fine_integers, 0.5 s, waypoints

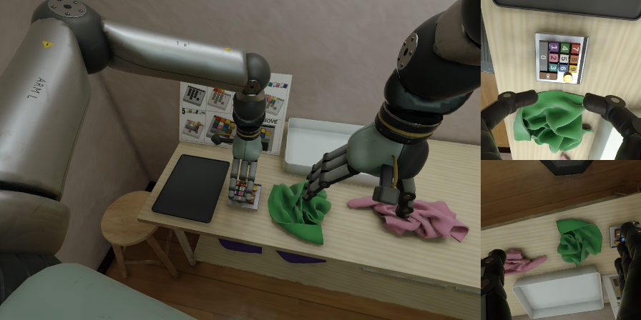R 396 -76 1130, 0 0 -100, 0 100 0, 126, tips 0 -75 145, 23 74 147, 0 74 147, -23 74 147. L 538 164 934, -1 0 -100, 99 15 -1, 47, tips 0 33 130, 23 -102 130, 0 -32 133, -23 -103 129. Base. Camera 129 29 1452, 63 24 -74, 35 -93 0
39584,-7585,112971,2,-31392,16,12610,0,-7531,14509,2303,7363,14674,0,7363,14674,-2303,7363,14674,53819,16382,93390,-20373,-23797,88,4724,0,3302,13050,2303,-10185,12976,0,-3192,13272,-2303,-10258,12924,0,0,0

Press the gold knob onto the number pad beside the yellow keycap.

39629,-7594,112960,1,-31403,33,12610,0,-7528,14510,2303,7360,14675,0,7360,14675,-2303,7360,14675,53486,16794,94709,-20369,-23798,66,6556,0,4344,14098,2303,-10196,12970,0,-3991,14108,-2303,-10167,12985,6,0,-1
